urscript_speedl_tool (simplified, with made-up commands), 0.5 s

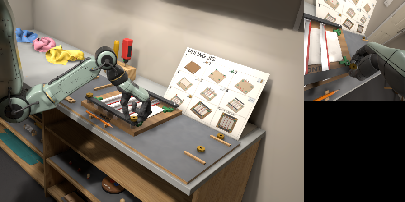R -3 566 1060, -2 100 0, 99 2 11, 22, tips 19 35 148, 31 76 150, 8 77 150, -13 49 71. Base. Camera 1406, 5 42 91, 99 -12 0

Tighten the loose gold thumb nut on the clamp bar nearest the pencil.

speedl(in_tool([0.002, 0.000, 0.000, -0.01, 0.03, 1.45]), a=5)
rq_move(239)
set_thumb([0.000, 0.000, 0.000])
set_index([0.000, 0.000, 0.000])
set_middle([0.000, 0.000, 0.000])
set_ring([0.000, 0.002, -0.007])
set_base([0.000, 0.000, 0.000])
